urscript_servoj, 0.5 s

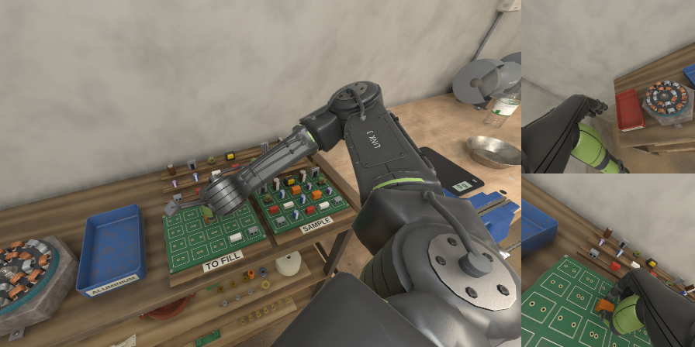R joints 94 50 -120 122 35 -69 113, 460 -200 27, 6 10 -99, 94 -34 3, 2, tips 15 35 123, 16 59 125, 7 45 62, -10 43 56, -22 42 51. L joints -11 118 27 105 104 -63 29, 459 373 330, 0 0 -100, -100 0 0, 96, tips 15 12 123, 21 -106 124, 4 -106 125, -13 -107 122, -28 -104 102. Torso joints 438. Base. Head -42 43. Camera 80 -52 550, 55 -48 -68, -66 -75 0
servoj([1.6379, 0.8723, -2.0968, 2.1370, 0.6058, -1.2030, 1.9762]) # right
rq_move(251) # right
set_thumb([0.015, 0.035, 0.123]) # right
set_index([0.016, 0.059, 0.125]) # right
set_middle([0.007, 0.045, 0.062]) # right
set_ring([-0.010, 0.043, 0.056]) # right
set_little([-0.022, 0.042, 0.051]) # right
servoj([-0.1864, 2.0599, 0.4684, 1.8255, 1.8076, -1.0948, 0.5027]) # left
rq_move(0) # left
set_thumb([0.015, 0.012, 0.123]) # left
set_index([0.021, -0.106, 0.124]) # left
set_middle([0.004, -0.106, 0.125]) # left
set_ring([-0.013, -0.107, 0.122]) # left
set_little([-0.028, -0.104, 0.102]) # left
set_torso([0.438])
set_base([0.000, 0.000, 0.0000])
set_head([-0.7247, 0.7556])

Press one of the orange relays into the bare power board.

servoj([1.6051, 0.8672, -2.1044, 2.1146, 0.5837, -1.1864, 1.9845]) # right
rq_move(255) # right
set_thumb([0.021, 0.075, 0.101]) # right
set_index([0.025, 0.018, 0.099]) # right
set_ring([-0.010, 0.042, 0.056]) # right
set_little([-0.021, 0.042, 0.051]) # right
servoj([-0.1960, 2.0680, 0.4723, 1.8188, 1.8121, -1.0909, 0.5013]) # left
set_base([0.000, 0.000, 0.0005])
